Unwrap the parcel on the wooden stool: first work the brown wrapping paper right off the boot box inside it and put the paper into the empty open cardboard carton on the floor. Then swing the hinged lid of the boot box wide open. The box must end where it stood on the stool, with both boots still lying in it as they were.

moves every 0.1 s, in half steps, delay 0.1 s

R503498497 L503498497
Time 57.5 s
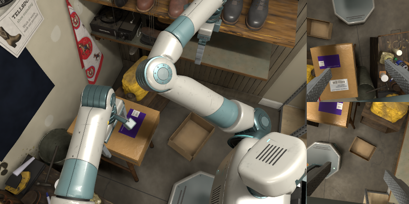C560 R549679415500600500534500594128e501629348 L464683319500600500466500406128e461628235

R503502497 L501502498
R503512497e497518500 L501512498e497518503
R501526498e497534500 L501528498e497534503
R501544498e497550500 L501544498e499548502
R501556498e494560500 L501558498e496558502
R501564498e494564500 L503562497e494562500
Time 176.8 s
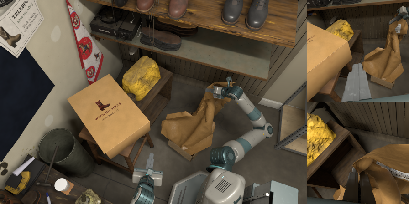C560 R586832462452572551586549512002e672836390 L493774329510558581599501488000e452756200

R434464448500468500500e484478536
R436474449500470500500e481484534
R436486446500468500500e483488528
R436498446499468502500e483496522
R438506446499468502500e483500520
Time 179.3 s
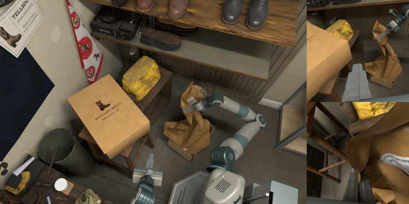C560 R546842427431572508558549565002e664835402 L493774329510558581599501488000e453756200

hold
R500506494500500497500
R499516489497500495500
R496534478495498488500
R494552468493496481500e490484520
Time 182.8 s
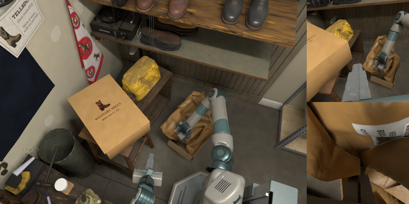C560 R555954410498600494576505565002e599816439 L493774329510558581599501488000e453755200

R513564509
R512564511504502501500
R512564511506502500500
R511564509
R512564511504500498500
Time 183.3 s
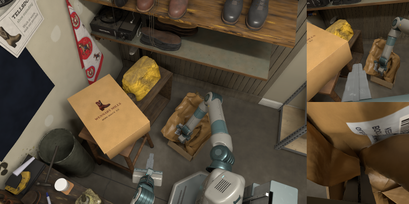C560 R557966412499600497576503565002e595826437 L493774329510558581599501488000e453755200

R512564508504500498500
R512562508504500498500
R510554506
R507542504
R507528504500500500500
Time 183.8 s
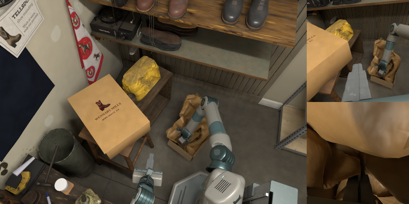C560 R559979414500600500576500565002e590834434 L493774329510558581599501488000e453755200

R504516501
R503508500500500500500
hold
hold
hold
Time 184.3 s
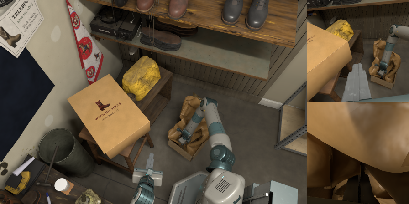C560 R560980414500600500576500565002e590836434 L493774329510558581599501488000e453755200

hold
hold
R501500498500500500523
hold
hold
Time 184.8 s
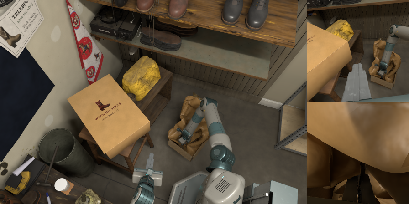C560 R560980414500600500576500565024e590836434 L493774329510558581599501488000e453755200

hold
R502498501500500500516
R502492501
R502486501
R500480500
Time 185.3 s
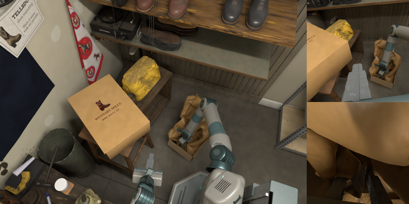C560 R560979414500600500576500565040e590835434 L493774329510558581599501488000e453755200

R500478500
R498466499
R500452500
R502432501
R502416501
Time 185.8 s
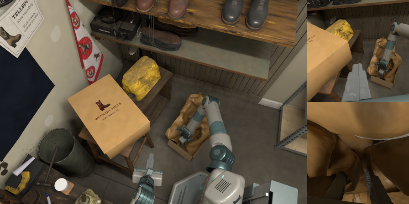C560 R560970414500600500576500565040e594830436 L493774329510558581599501488000e453755200

R500400503e542430516
R500392506501500498500
R503382508503498497500
R506372511505498494500
R509366514505498494500
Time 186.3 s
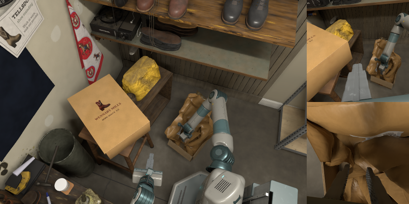C560 R560950415501600502576498565040e605815438 L493774329510558581599501488000e453755200

R510366516507498492506
R513368522507496492500
R515370529507496492512
R520372538507496492500
R523372547508496491513
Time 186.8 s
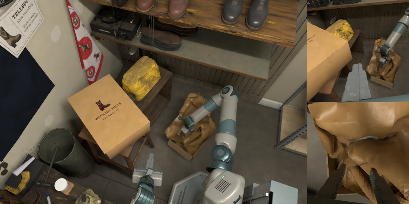C560 R563923421506600507574491567059e623803435 L493774329510558581599501488000e453755200

R528376553509496492500
R529378558511496491512e575474472
R532382560511496491500e570478468
R532386563509496489513e560486471
R536396569508496491500
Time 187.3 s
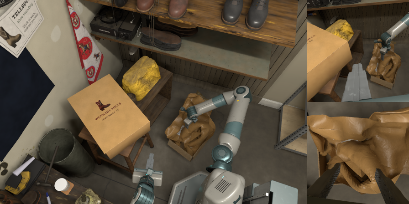C560 R569898432511598513571483568096e638797429 L493774329510558581599501488000e453756200

R542408574508498491511
R549426580507498492500
R554444584505498494511
R555458589507498495500e537492476
R555466589507498495507e531494480
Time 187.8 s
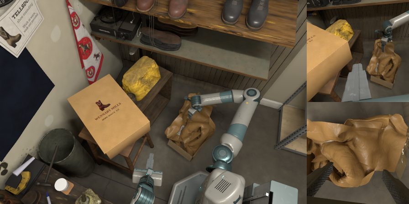C560 R578884449515597517569477569118e648793423 L493774329510558581599501488000e453756200

R554472582e523496483
R550476573505498497503e518496486
R539480556
R527484539504500498500
R516490522
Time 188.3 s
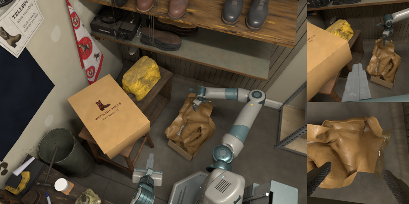C560 R587880463517596520568474569128e653793420 L493774329510558581599501488000e453756200

R506494511501500498500
hold
hold
hold
R509506508500502500500
R518518519499504502500
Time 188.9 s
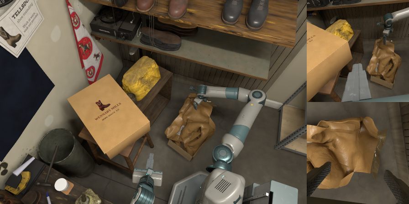C560 R588880464518596521568473568128e653792420 L493774329510558581599501488000e453756200

R531536538498508506500
R542550553495510509500
R549560562494512510500e499510502
R552566565494514510500e497514503
R546570557494516510500e491516508
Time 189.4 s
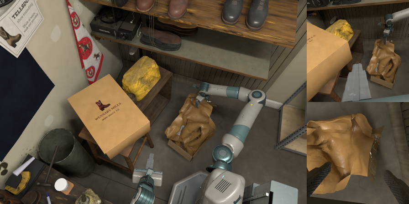C560 R595889473515598516573479565128e653793420 L493774329510558581599501488000e453756200

R537572546494516510500e484516512
R528576535494516510500e477518517
R523578528494516510500
R517578523494516510500
R512576516495514509500
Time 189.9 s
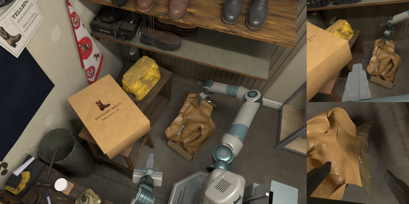C560 R602907482508599508582489556128e648797424 L493774329510558581599501488000e453756200

R508572509496512507500
R503566503498510506500
R503552500
R498536499500504503500
R491520492
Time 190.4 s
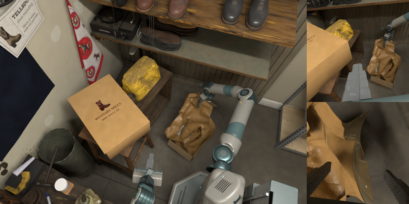C560 R603919484505600505586493551128e641799428 L493774329510558581599501488000e453756200

R479508487499502502470
R469502481
R466498478500500500460
R464498477500500500465e493506502
R464496477500500500460
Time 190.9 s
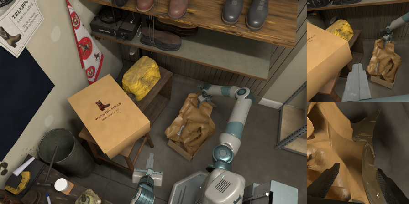C560 R598921481504600505586494550075e639800429 L493774329510558581599501488000e453756200

R466496481500500500468
R470496482500500500460
R479498487500500500467
R487498491
hold
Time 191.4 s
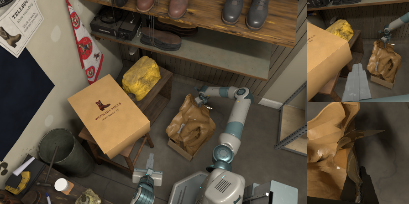C560 R592921477504600505586494550002e638800429 L493774329510558581599501488000e453756200

R495496496
hold
hold
hold
R501498493
R499500483502498501500
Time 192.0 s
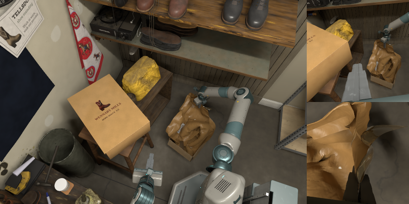C560 R591921477504600505586494550002e638800429 L493774329510558581599501488000e453756200

R496502465
R494506449499496502500
R493508435
R494508431497496500500
R494510428497496500500
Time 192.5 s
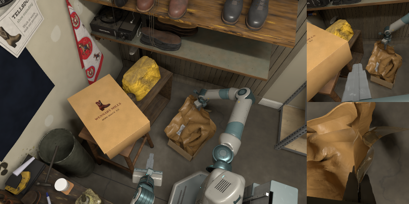C560 R590923467503600505585495552002e641799428 L493774329510558581599501488000e453756200

R494516431497494500500e508500494
R496528435e498504499
R497542439497496500500
R499552446499496502500
R501558450499496502500e455502524
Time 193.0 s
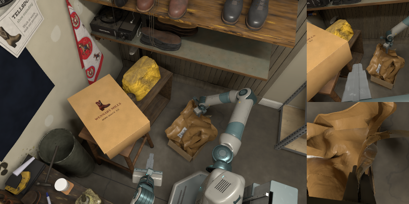C560 R589928455503600504584495554002e640799428 L493774329510558581599501488000e453756200

R501562453497496503500e447504528
R501564453496496502500e440510529
R503566457497496500500e441518528
R502566462497496500500
R501566472
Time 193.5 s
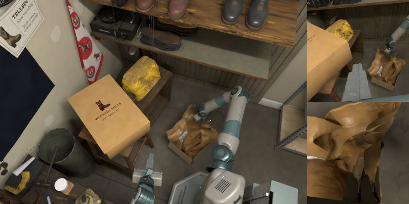C560 R589942446502600504582496557002e629802433 L493774329510558581599501488000e453756200

R499564480
R498564487
R498564490
R498566490
R498568490
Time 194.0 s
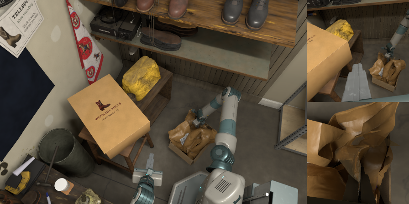C560 R589957443502600503582496557002e617810436 L493774329510558581599501488000e453756200

R496568489
R496568489e455558500
R494568489e464562495
R495568490
R492568493
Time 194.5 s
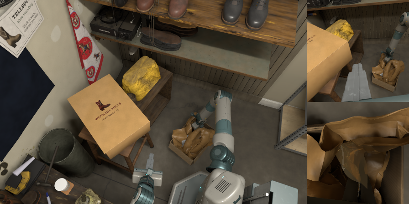C560 R589969441503600502582496557002e608821437 L493774329510558581599501488000e453755200

R495564496
R494552498
R495538503
R495522506
R493512505
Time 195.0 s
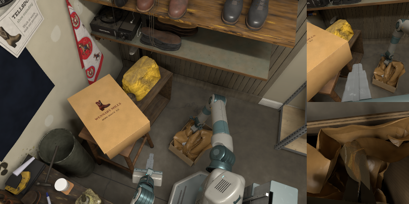C560 R589980440504600501582496557002e603829435 L493774329510558581599501488000e453755200

hold
hold
hold
R495500509
R493496517
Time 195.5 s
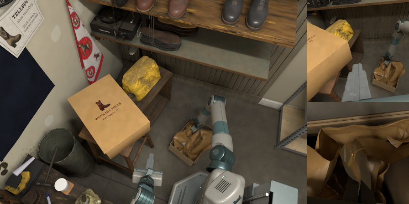C560 R589980440503600502582496557002e603829435 L493774329510558581599501488000e453755200

R490494526
R489492533
R490488536
R488486538e502494501
R488486538
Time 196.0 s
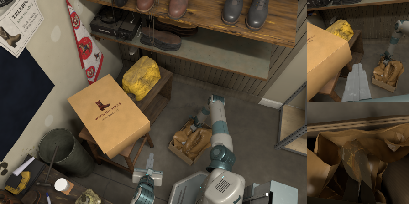C560 R587979445503600502582497558002e601828436 L493774329510558581599501488000e453755200

R491488535
R491488535
R494488534e508500499
R493488529
R496490523
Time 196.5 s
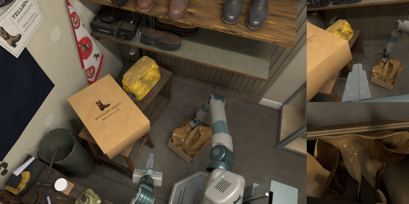C560 R585977451502600502582497557002e602828436 L493774329510558581599501488000e453756200

hold
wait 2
R499496502
hold
hold
R499498502502500501520
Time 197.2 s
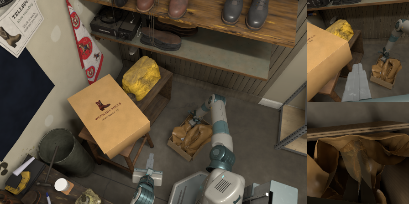C560 R585977453502600502582497557002e603828436 L493774329510558581599501488000e453756200

hold
R500498500
hold
hold
R500496500500500500500
R500496500500500500513
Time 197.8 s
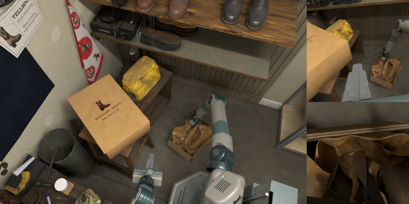C560 R585977454502600503582497557022e603828436 L493774329510558581599501488000e453756200

R499490502
R497486503
R496480505
R496476505
R496462505
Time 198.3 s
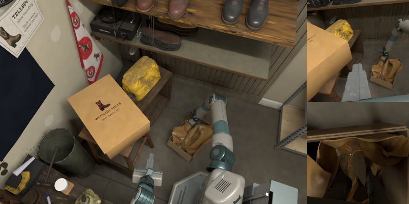C560 R584974454502600503582497557035e604826436 L493774329510558581599501488000e453756200

R496448507
R493436508
R495426509
R495418506
R496408505
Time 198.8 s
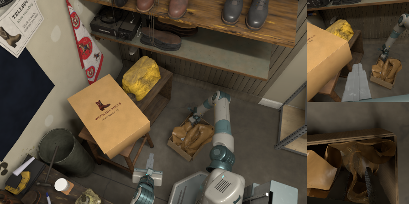C560 R583963456502600503582497558035e611816437 L493774329510558581599501488000e453756200

R496400502
R500392500
R500384500
R498380499
R498380493500502500500
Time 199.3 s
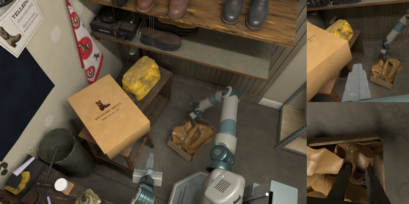C560 R583942457502600503582497557035e625802435 L493774329510558581599501488000e453756200

R495382488500504500500
R490382478501508498500e569456470
R483384471503512497500
R479384463504516498500
R477386459504518498500
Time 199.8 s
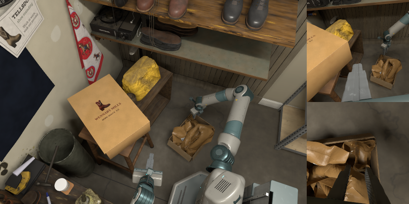C560 R580916452503600504585495552035e639792429 L493774329510558581599501488000e453756200

R479390460504518498500
R481404464504516498500
R484428473501512498500
R490452481501508498500
R494474489
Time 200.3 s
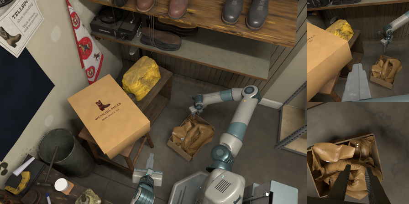C560 R577898446505600507590493543035e645788425 L493774329510558581599501488000e453756200

hold
R500494497
hold
hold
R508506494499502502500
R518516489499506502500e510502495
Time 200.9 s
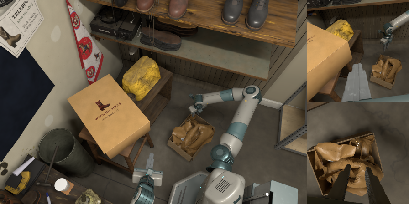C560 R576897445505600507590493543035e645787424 L493774329510558581599501488000e453756200

R535534478497510503500e514500491
R550550467497516503500e519500487
R561562461496518505500
R568566459496520505500
R568568459495520506500
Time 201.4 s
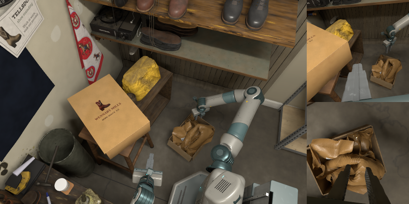C560 R585906440503600504594495534035e649787422 L493774329510558581599501488000e453756200

R561570461495520506500
R548574470496516505500
R533576478497514503500
R518580486
R511580491499506502500
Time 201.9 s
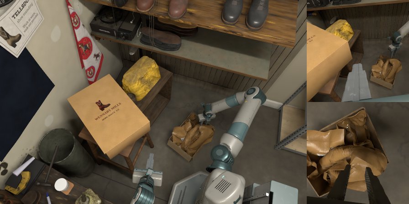C560 R595923433500600501598499522035e647789424 L493774329510558581599501488000e453756200

R505580494499506502500
R504580495
R503580497500504500500
R503578497500504500500
R501574498
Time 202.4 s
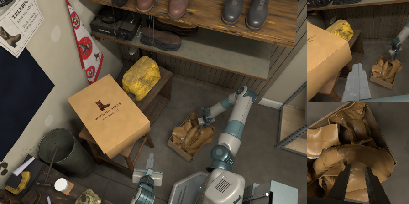C560 R596938433500600500598500519035e636797430 L493774329510558581599501488000e453756200

R503574497
R504574495
R503572497
R501570496
R500570497
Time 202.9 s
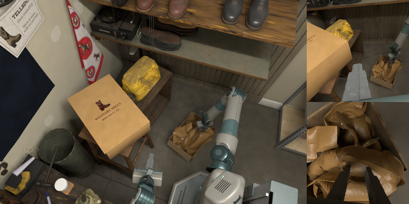C560 R596953433499600501598501518036e624806435 L493774329510558581599501488000e453756200

R501574496e444562509
R498578496
R500580494
R500576494
R499564492
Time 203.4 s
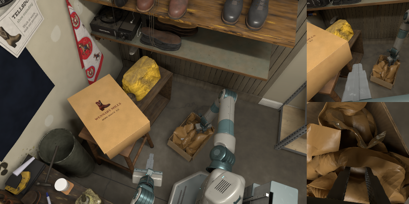C560 R595965433500600501598500518035e614816436 L493774329510558581599501488000e452755200

R500552494
R500528494
R500506494
R501474496
R501444496
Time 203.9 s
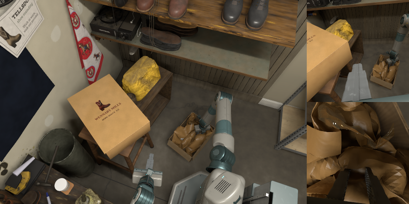C560 R595969432501600500598499518035e613819436 L493774329510558581599501488000e453756200

R501412498
R500392500
R500384500
R498384499
R497384497
